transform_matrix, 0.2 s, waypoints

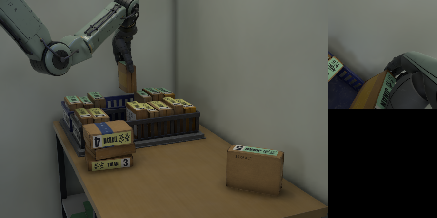R 647 296 222, 18 -4 -98, 15 99 -1, 115, tips 20 -15 145, 27 132 144, 5 131 148, -16 126 145. Base. Camera -22 -1221 521, 46 84 -27, 88 -48 -1
matrix: -0.972 0.154 0.178 0.647 0.148 0.988 -0.043 0.296 -0.182 -0.015 -0.983 0.222; gripper: 0.115; thumb: 0.020 -0.015 0.145; index: 0.027 0.132 0.144; middle: 0.005 0.131 0.148; ring: -0.016 0.126 0.145
base: 0.000 0.000 0.000

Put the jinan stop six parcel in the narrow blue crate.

matrix: -0.975 0.138 0.175 0.647 0.135 0.990 -0.028 0.300 -0.177 -0.003 -0.984 0.221; gripper: 0.113; thumb: 0.017 -0.009 0.146; index: 0.026 0.123 0.147; middle: 0.006 0.120 0.150
